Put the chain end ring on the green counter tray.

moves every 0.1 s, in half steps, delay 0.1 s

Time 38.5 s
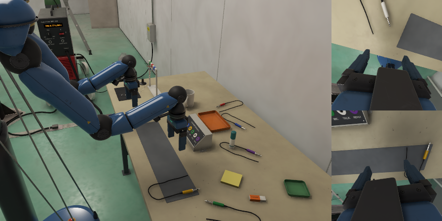C530 R511684492500600500542500409094e438644464 L453684586500600500542500409094e382650558

hold
B502503500
B506511501
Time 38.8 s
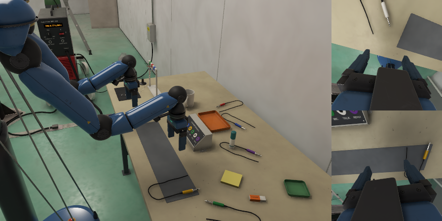C530 R511684493500600500542500409094e438644465 L453684586500600500542500409094e382650559

B512522502
B517533504
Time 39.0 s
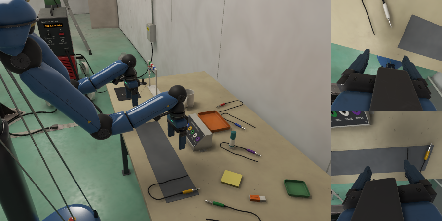C530 R511684497500600501542501409094e439644470 L453683590500600501542501409094e382650564

R500500512 B522542505
B525548505
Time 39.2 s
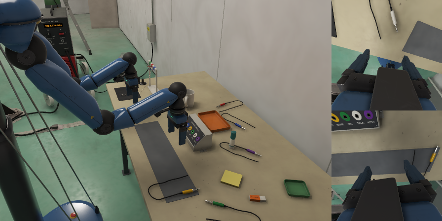C530 R511684505500600501543501410094e439644475 L452683598500600501543501410094e382650568

B528552505
B529555506
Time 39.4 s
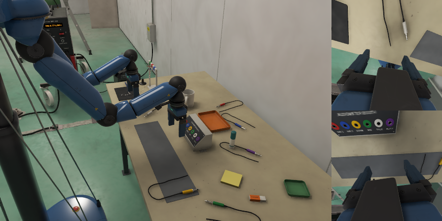C530 R512684525500600500544500410094e440644495 L452684617500600500543500410094e382650587

B529555505
B527552505
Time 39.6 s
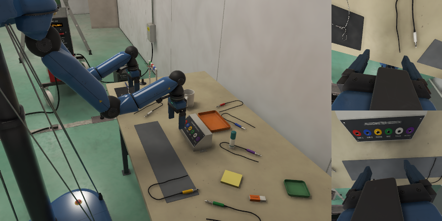C530 R513684540500600500544500410094e441644509 L452684631500600500544500410094e382650602

B525548505
B522542505
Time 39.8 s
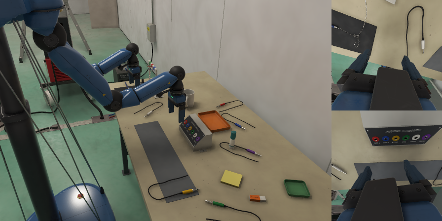C530 R513684553500600500545500411094e441644522 L451684645500600500545500411094e382650614

B518533504
B512523502
